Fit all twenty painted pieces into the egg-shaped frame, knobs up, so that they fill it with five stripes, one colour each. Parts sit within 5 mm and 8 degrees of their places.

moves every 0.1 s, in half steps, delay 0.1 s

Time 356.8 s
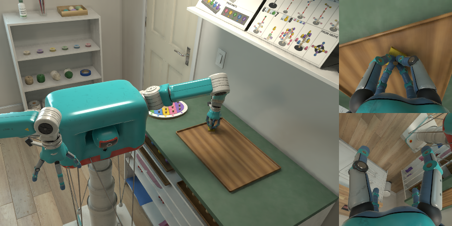C534 R420688427500600500587500549126t500427623i572500623m500572623r428500623e349648427 L586762608500600500548500588008t500510623i510500624m500489624r489500623e571660555

L498486502
L496476501
L491464506
L477452517498498498500
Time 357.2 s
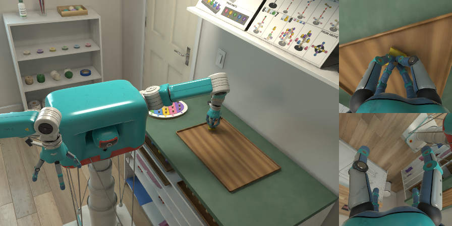C534 R420688427500600500587500549126t500427623i572500623m500572623r428500623e349648427 L586759608500600500548500588006t500510623i509500623m500490623r489500623e570659554

L458446528
L435450545500496500500
L417460556500494502500
L402478567500492502500
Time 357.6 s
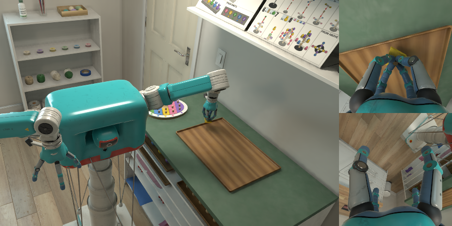C534 R420688427500600500587500549126t500427623i572500623m500572623r428500623e349648427 L577749614501600500546500589006t500510623i509500623m500490623r490500623e568654554

L393492573500490500500
L391498573500490500500
L391498573500490500500
L391498573500490502500
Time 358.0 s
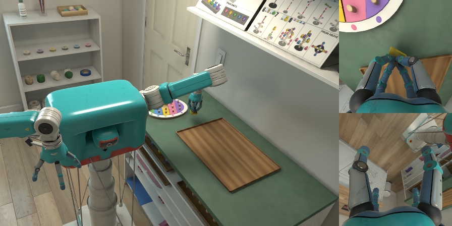C534 R420688427500600500587500549126t500427623i572500623m500572623r428500623e349648427 L558746626500600500541500591006t500510623i509500623m500490623r490500623e568655568

L393498573500490502500
L391502573500490500500
L393508571500492500500
L408516562500494500500
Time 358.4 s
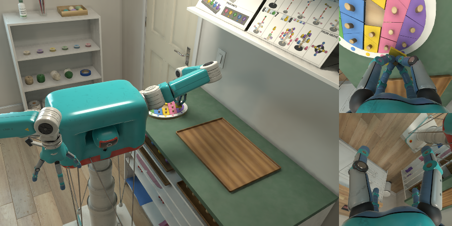C534 R420688427500600500587500549126t500427623i572500623m500572623r428500623e349648427 L535746642500600500534500594006t500510623i509500623m500490623r490500623e564661588

L430524550502494500500
L451530533
L469530520
L485524509
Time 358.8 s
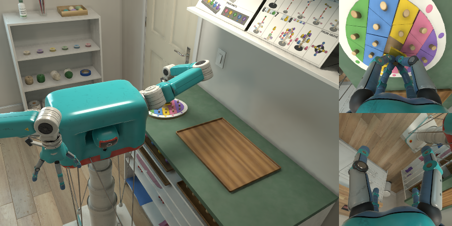C534 R420688427500600500587500549126t500427623i572500623m500572623r428500623e349648427 L515752654501600500529500596006t500510623i509500623m500490623r490500623e557668603

L495514505
L498506502
L500502500
hold
